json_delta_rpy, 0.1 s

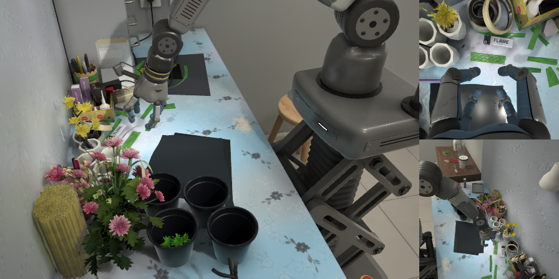R 479 -176 85, 31 -16 -94, -91 -33 -24, 45, tips 0 -29 123, 29 0 123, 0 29 123, -29 0 123. Camera 563 639 628, -24 -76 -61, -95 31 0

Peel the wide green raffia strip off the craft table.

{"arm": {"position": {"x": 12.4, "y": -6.2, "z": -10.3}, "rotation": {"roll": -0.7, "pitch": -0.8, "yaw": -1.4}}}
